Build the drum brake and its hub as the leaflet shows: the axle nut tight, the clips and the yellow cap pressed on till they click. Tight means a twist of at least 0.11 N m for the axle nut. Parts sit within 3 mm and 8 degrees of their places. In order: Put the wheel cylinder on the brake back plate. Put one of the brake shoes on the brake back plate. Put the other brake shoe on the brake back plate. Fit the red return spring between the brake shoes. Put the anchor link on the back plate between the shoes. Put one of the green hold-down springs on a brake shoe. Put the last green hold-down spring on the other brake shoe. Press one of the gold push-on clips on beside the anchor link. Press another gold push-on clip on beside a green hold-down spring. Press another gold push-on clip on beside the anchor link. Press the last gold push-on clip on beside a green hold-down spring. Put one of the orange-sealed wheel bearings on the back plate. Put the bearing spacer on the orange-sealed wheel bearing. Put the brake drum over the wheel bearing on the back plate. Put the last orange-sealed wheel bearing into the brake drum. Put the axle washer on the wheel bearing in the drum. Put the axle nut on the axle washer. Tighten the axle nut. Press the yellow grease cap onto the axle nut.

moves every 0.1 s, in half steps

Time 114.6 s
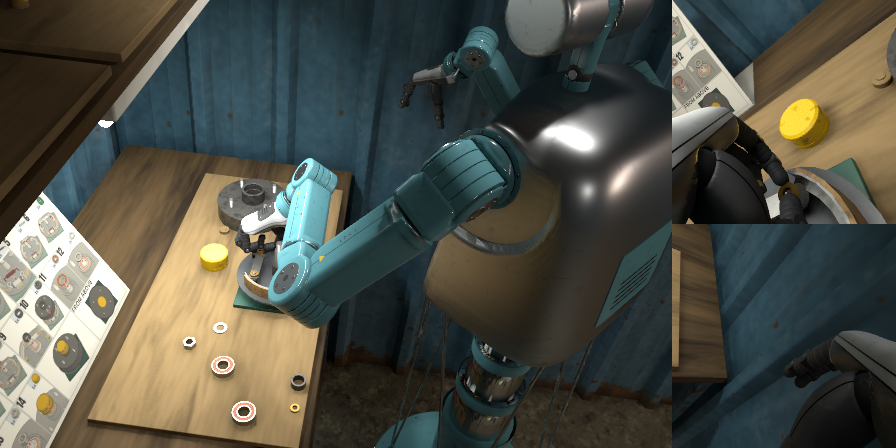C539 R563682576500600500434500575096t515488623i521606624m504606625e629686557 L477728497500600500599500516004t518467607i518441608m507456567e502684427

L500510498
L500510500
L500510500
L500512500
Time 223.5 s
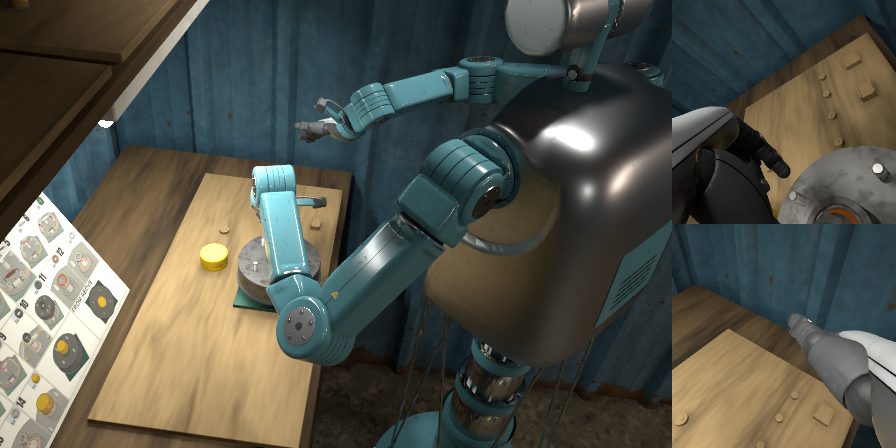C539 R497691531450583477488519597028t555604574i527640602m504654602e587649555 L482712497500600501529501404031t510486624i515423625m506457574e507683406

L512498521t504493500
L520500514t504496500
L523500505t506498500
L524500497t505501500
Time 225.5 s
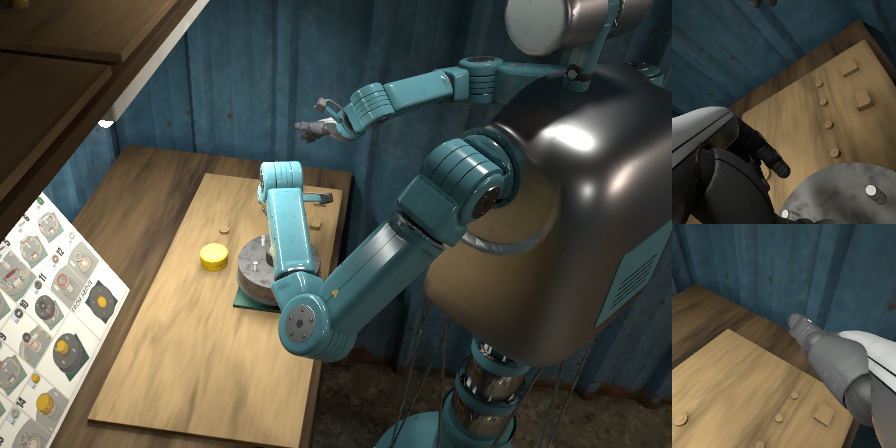C539 R498691532450583477488519597028t555604574i526640601m504654602e587649555 L486711499500600501529501404024t513479624i515423625m506457574e508685409

L521500490t504502501
L518502484t503505501
L509504477t502507501
L501500474t500509500
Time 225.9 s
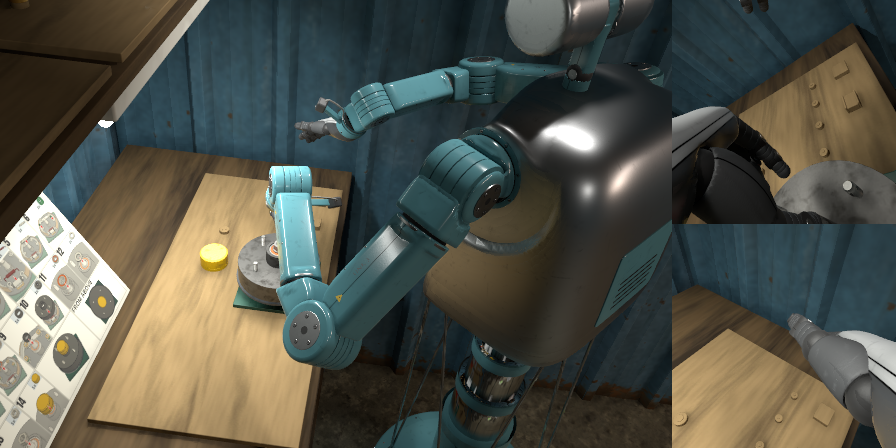C539 R498691532450583477488519597028t555604574i526641601m504654602e587649555 L489711496500600501530501404023t520478624i515423625m506457574e510685406

L491500471t497509500
L483502470t494509500
L489500471t494504500
Ri500499500 L499498474t494501500
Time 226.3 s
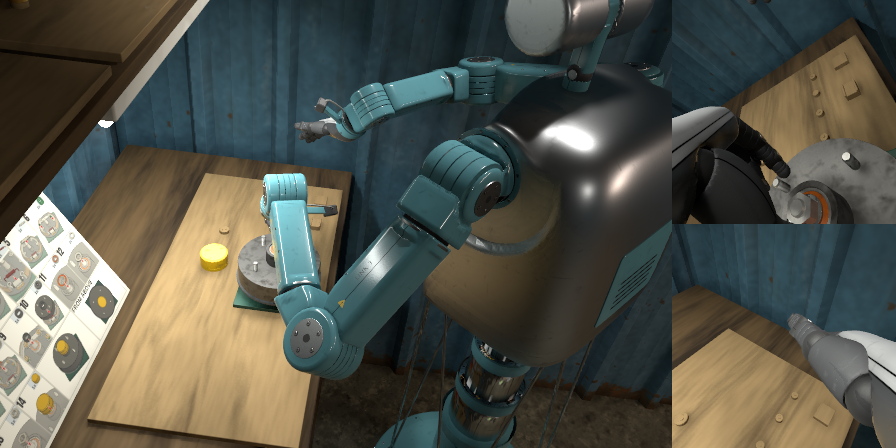C539 R497691531450583477488519597028t555604574i526640601m504654602e587649555 L487712490500600501530501405033t515488625i515423625m506457574e510682400

Ri500503496 L504498483t499497500
hold
L500500500t501496500
hold
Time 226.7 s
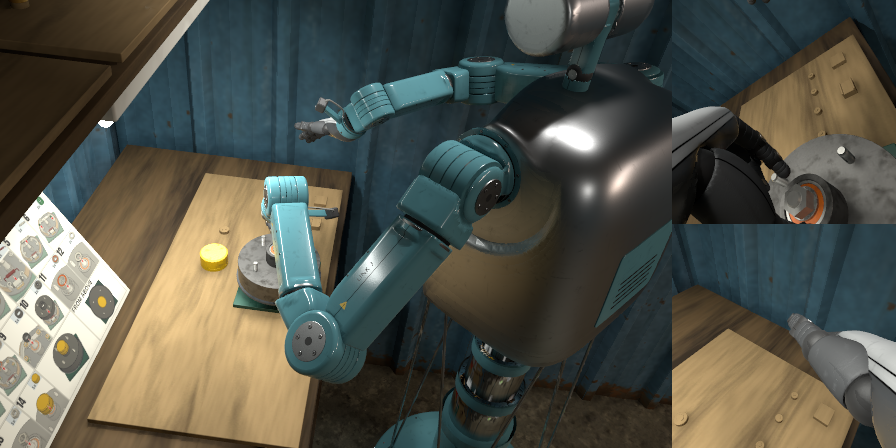C539 R498691531450583477488519597028t555604574i526641601m504654602e587649555 L488711489500600501530501404030t515485625i515423625m506457574e511681398

L500500500i500502500
Ri500499500 L500500498t501495500i500505500
Ri501503496 L498500498500502500500t500495500
L498500498t500495500i500504500
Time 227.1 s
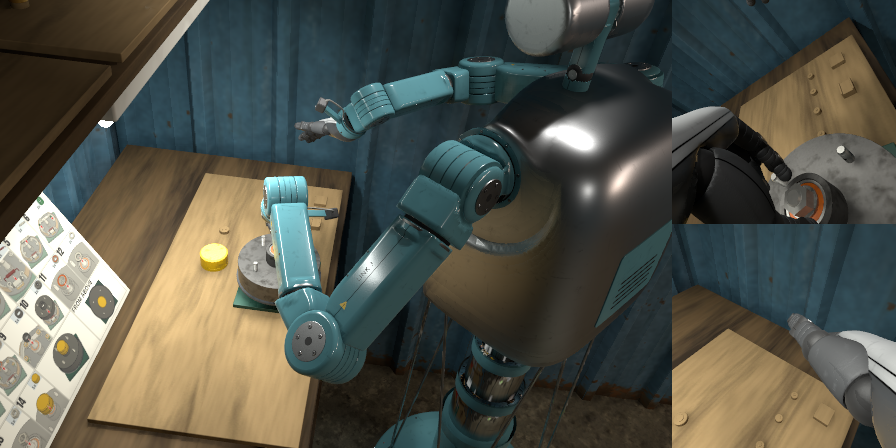C539 R498691531450583477488519597028t555604574i526640602m504654602e587649555 L487711489500600501529501404023t515480625i515427625m506457574e511681397

L498500496500502500500t500500499i500501500
Lt501493499i501508499m500500499
Ri500499500 Lt500499500i500501500m500499500
Ri500503496 Lt500495499i500505499
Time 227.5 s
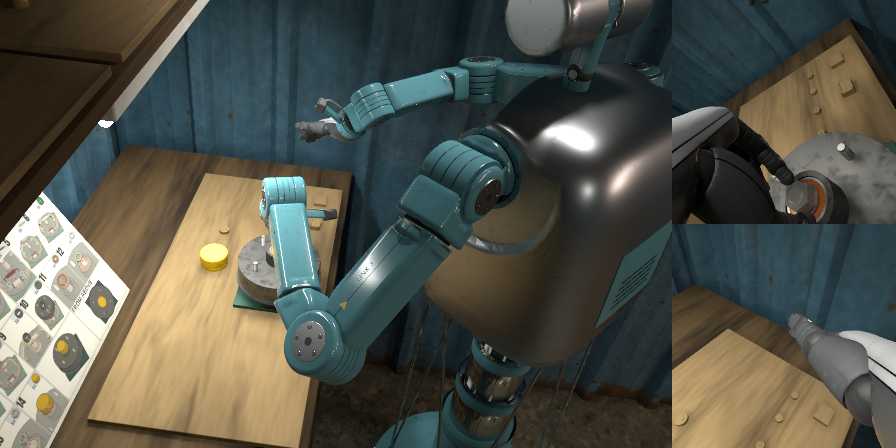C539 R498691531450583477488519597027t555604574i526639602m504654602e587649555 L487711488500600501528501404017t516476624i516431625m506456574e511681397

Lt499501500i499498500m500500501
Lt499500500i499500500
Lt500498501i500502501
hold
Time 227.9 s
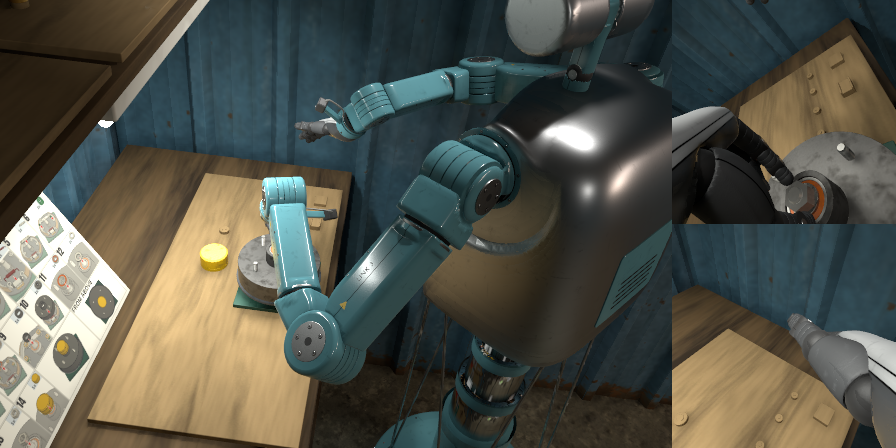C539 R498691531450583477488519597028t555604574i526641600m504654602e587649555 L487711488500600501528501404015t515475624i515433626m506457574e511681397

Ri500499500 Lt500496500i500504500
Ri500503496 Lt500495500i500506500
Lt500495500
Lt500499500i500506500
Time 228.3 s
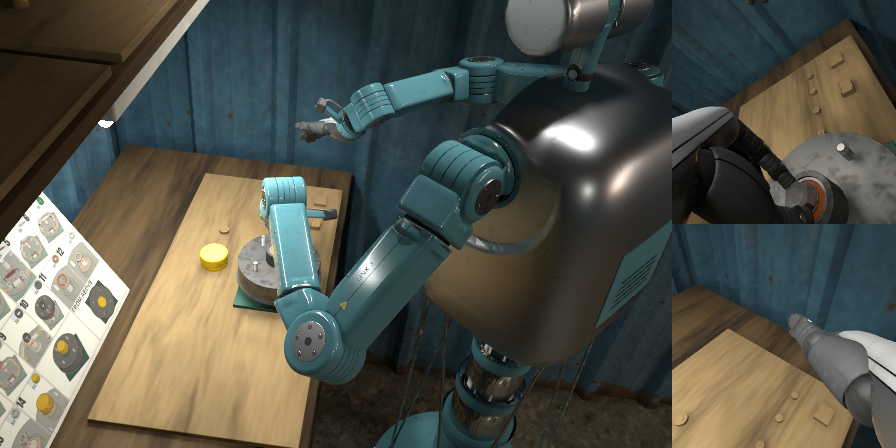C539 R498691531450583477488519597028t555604574i526641600m504654602e587649555 L487711488500600501528501404010t515471625i515437626m506457575e511681397

Lt500496499i500505498
Ri500499500 Lt501486496i502514495m500500497
Ri501503496 L500502500t502476492i504522491
Lt503474490i505524489m500500497
Li505525489m500500497
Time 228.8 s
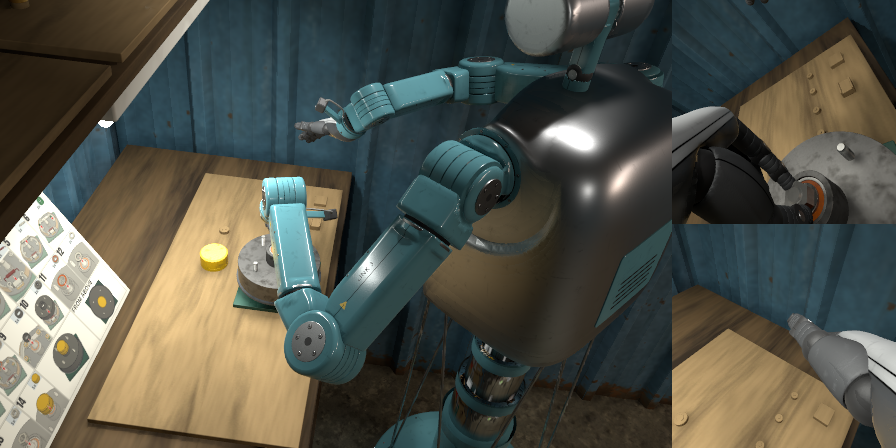C539 R498691531450583477488519597028t555604574i527640601m504654602e587649555 L487712488500600501528501404007t515470624i515439625m507456572e511681397

Ri500503496 Lm500500497
Ri500499500 Lm500500497
Ri500503496 Lm500500497
L502500500500502500500
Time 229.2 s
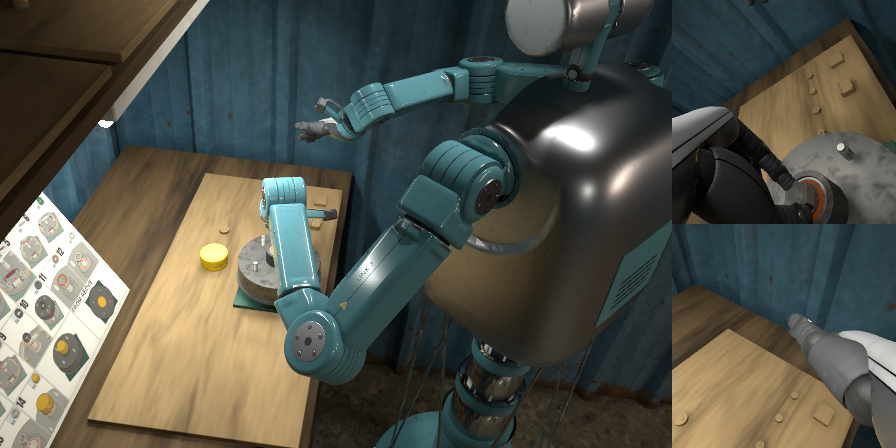C539 R498691531450583477488519597027t555604574i526639602m504654602e587649555 L487712488500600501528501404007t515470624i515439625m507456568e511681397

L500500500500514500500m500500497
L500500500500528500500
Ri500499500 L500500500500536500500t502475491m500500497
Ri500503497 L502500500500538500500
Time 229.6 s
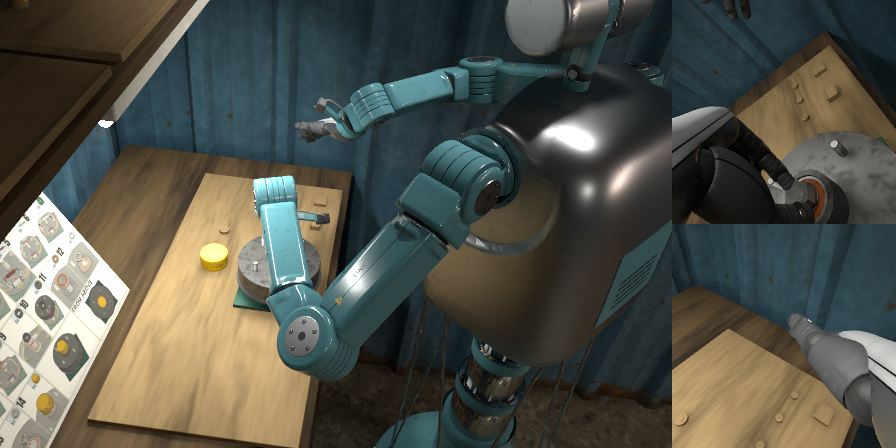C539 R498691531450583477488519597028t555604574i526640601m504654602e587649555 L487712488500600501511501401007t517470624i515439625m507456565e508677396

L502500500500536500500
L502500500500536500500m500499499
Ri500500499 L502500500500538500500
Ri500500499 L504500500500538500500t498475491
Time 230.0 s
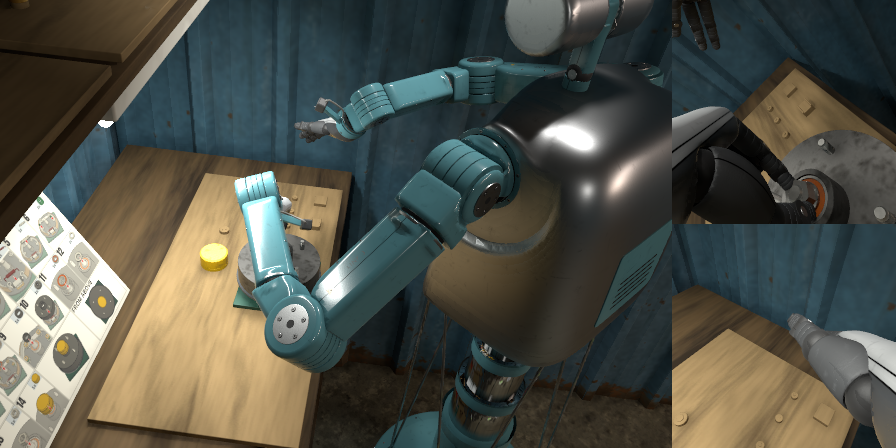C539 R497691531450583477488519597029t555604574i526642599m504654602e587649555 L487712488500600501484501401007t519469624i515439625m507455563e503674398

Ri500500499 L504500500500538500500
Ri501503496 L504500500500538500500
L504500500498538500500t496475490
L504500500498536500500
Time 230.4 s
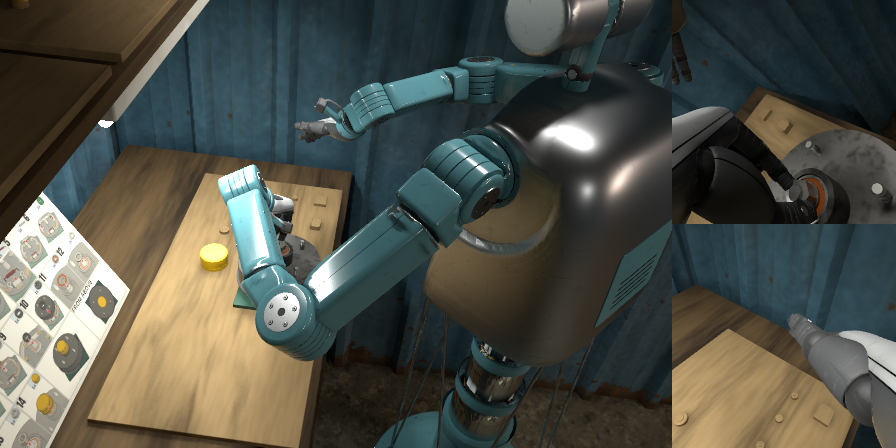C539 R497691531450583477488519597028t555604574i526640601m504654602e587649555 L487712489500600501458501409007t520469624i515439625m507455563e500673402

L502500498500524500500
Ri500503496 Lt494475491i505526489
L504500498
Lt492476491
L500500500500500500500
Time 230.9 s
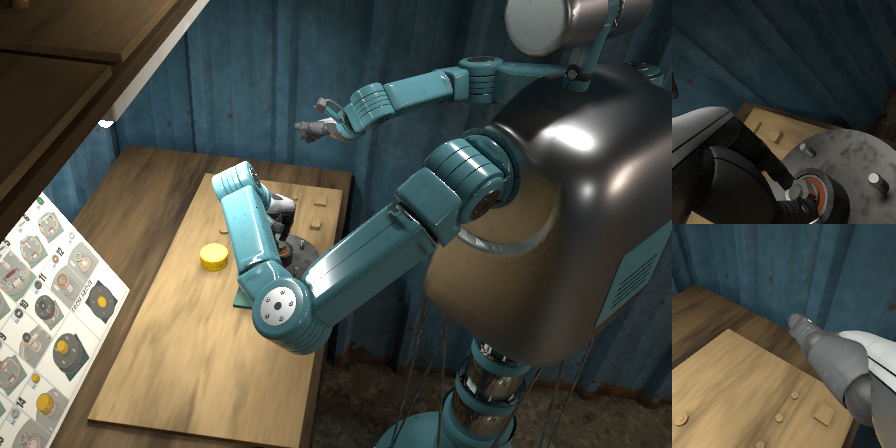C539 R497691531450583477488519597028t555604574i526640601m504654602e587649555 L487712489500600501450501414007t521469624i515438625m507455563e499673404

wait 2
Lt491476490
Lt497479493i505525490
Lt495490497i502511496
Lt500501500i500499500
hold
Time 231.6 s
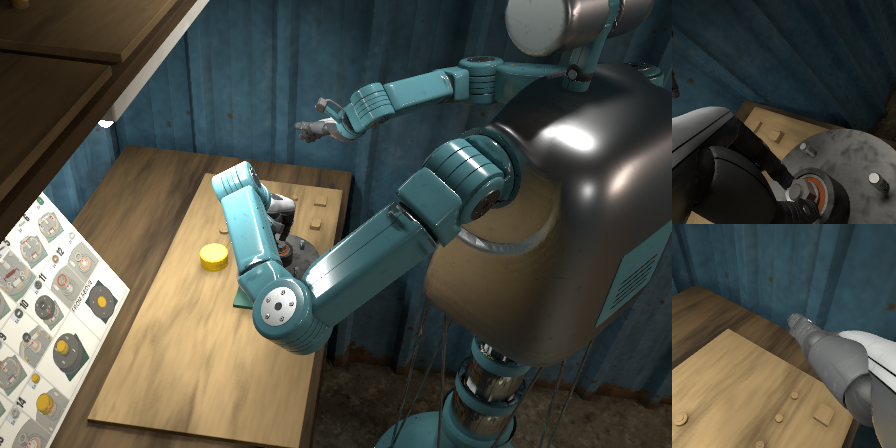C539 R498691531450583477488519597028t555604574i526641601m504654602e587649555 L487712489500600501450501413009t522470624i515437626m507455563e499673404

Lt499502500i500499500
Lt499502500i500499500
Lt499504500i500497500
Lt496506500i500494500m500502503
Ri500499500 Lt495503500i500495500m500503505
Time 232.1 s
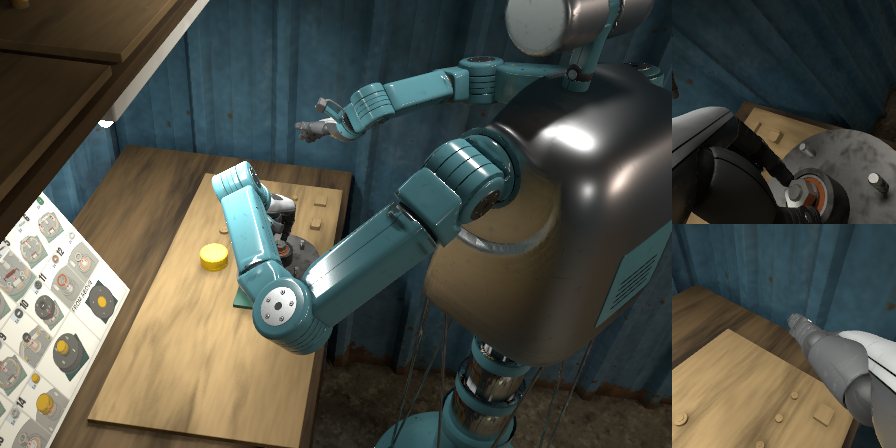C539 R498691531450583477488519597028t555604574i526640601m504654602e587649555 L487712489500600501450501414017t519476624i515431626m507457565e499673404

Ri500503496 Li500498500m500502507
Lm499500506
L502492500t498500500m499499505
L502480498498502500500t499500500m500500502
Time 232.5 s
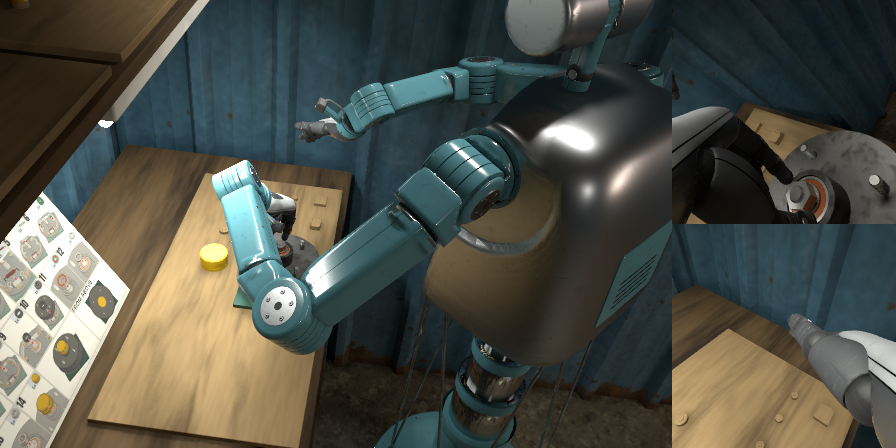C539 R498691531450583477488519597028t555604574i526641601m504654602e587649555 L487710488500600501449501414017t516476624i515430626m506457572e499672404

L502472498m500499502
Ri500499500 L502470500
Ri501503496 L500480500
L500492500m500499501
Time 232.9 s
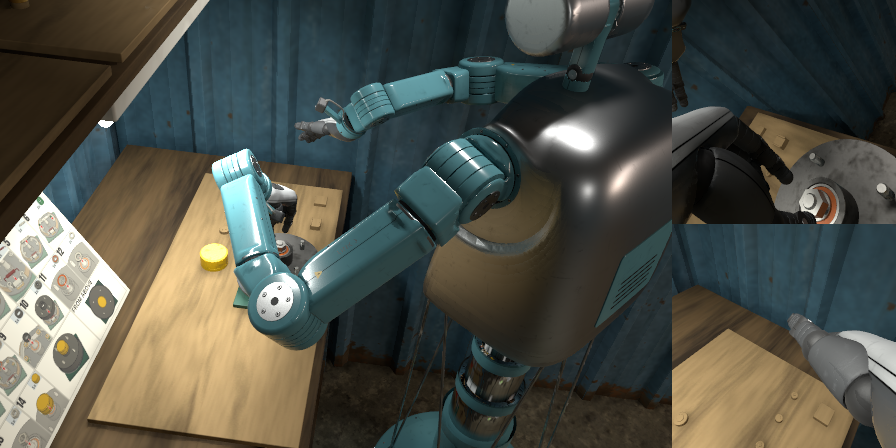C539 R498691531450583477488519597028t555604574i526640602m504654602e587649555 L487705488499600501449500414017t516476624i515430626m506457573e497670404

hold
Lm500500501
Ri500499500
Ri500503496 Lt500502501i500497501m500500502
Lt499511502i500488502m499501514
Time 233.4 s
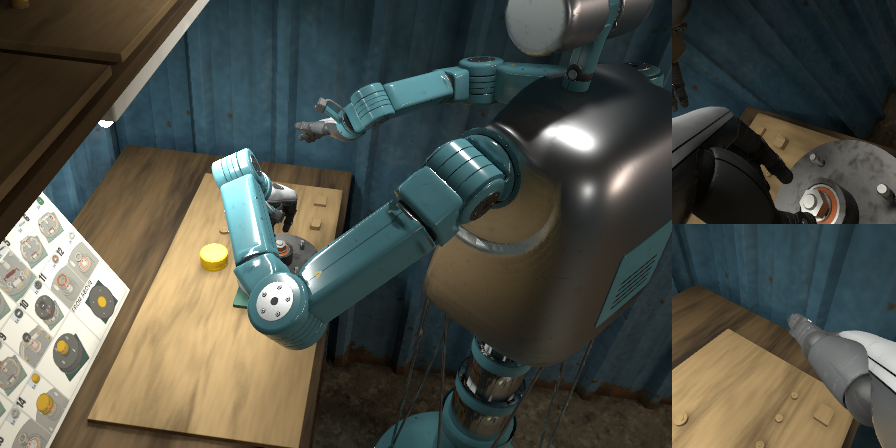C539 R498691531450583477488519597027t555604574i526639602m504654602e587649555 L487705488499600501449500414018t515476625i515429626m506457575e497670404

Lt499523501i503478501m498485536
Lt500530498i506472498m498455546
Lt501525497i504479497m499440533
Ri500499500 Li506486497m502460513
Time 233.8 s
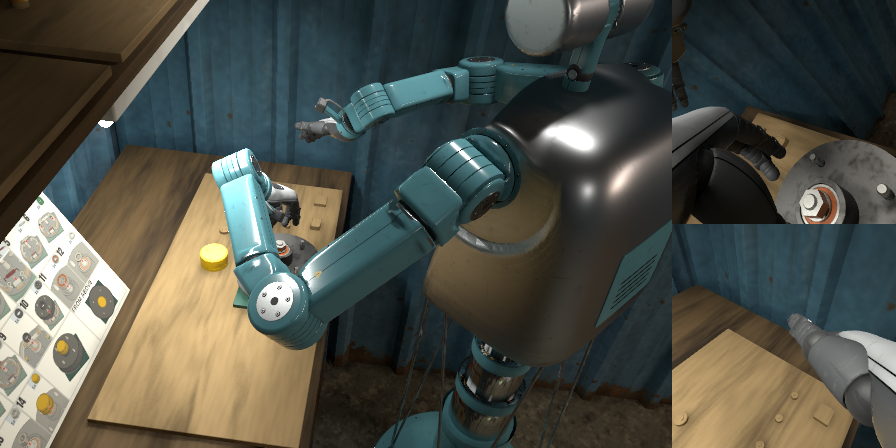C539 R498691531450583477488519597028t555604574i526641600m504654602e587649555 L487705488499600501449500414091t515509624i520398625m504408626e497670404

Ri500503496 Lm502477501
hold
Lm501494500
Lt500499500i500504501m500501500
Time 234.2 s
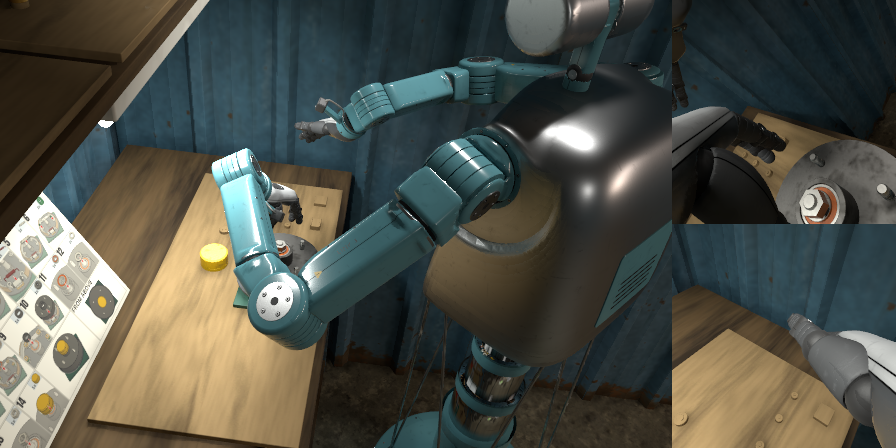C539 R498691531450583477488519597028t555604574i526641600m504654602e587649555 L487705488499600501449500414096t516512623i524394624m506394626e497670404

Ri500499500 L488504503500494500500t500494501i500510501m500508500
Ri501503496 L473510511500488500500t499489501i500514501m500511500
L448518522500476500500t499485501i500512500m500512500
L421528533500462500500t500496501i500499500m500501500
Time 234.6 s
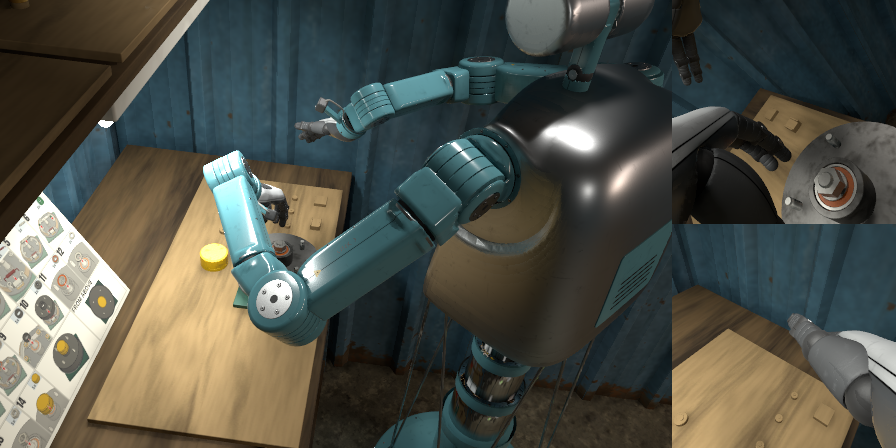C539 R498691531450583477488519597028t555604574i527641601m504654602e587649555 L479708492500600500461500408076t515499625i524409625m506407625e497671406

Ri500503496 L404534539500452500500t500488501i500504501m500505500
Ri500499500 L398538540500450500500t500497500i500503500
Ri500503496 L400540539500452500500t500499499i500503500
L406540537500454502500i500498500m500501500
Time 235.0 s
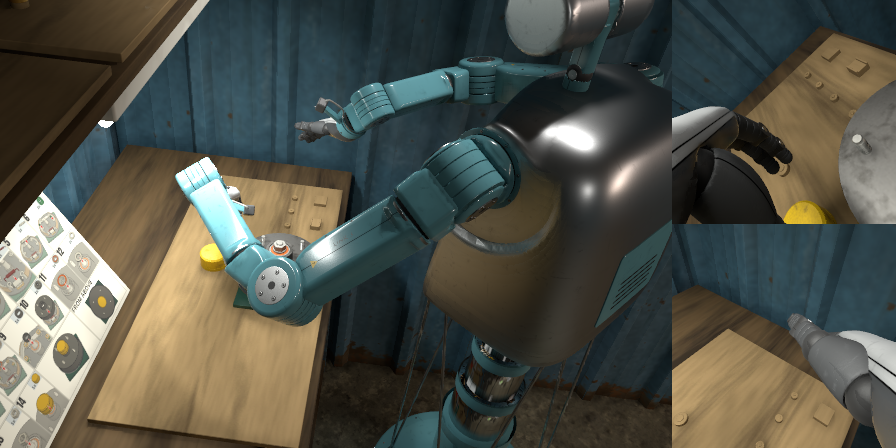C539 R498691531450583477488519597028t555604574i526640602m504654602e587649555 L458717500501600500495500400070t515495625i524411626m506410625e495674418

L432540526500466502500t501488500i500505500m500508499
L465540514500482502500t500499500i500501500m500501500
Ri500499500 L487530506i500500499
Ri500502497
